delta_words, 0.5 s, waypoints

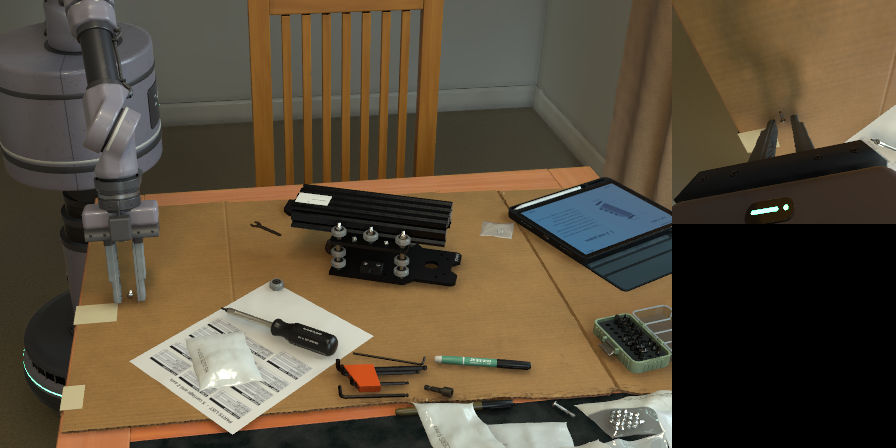R -320 816 1180, 4 98 -22, 99 0 17, 25. Camera 830, 0 50 86, 100 -1 0

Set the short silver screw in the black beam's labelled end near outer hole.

R right 2 up 11 away 1 tipaway 0 close 25
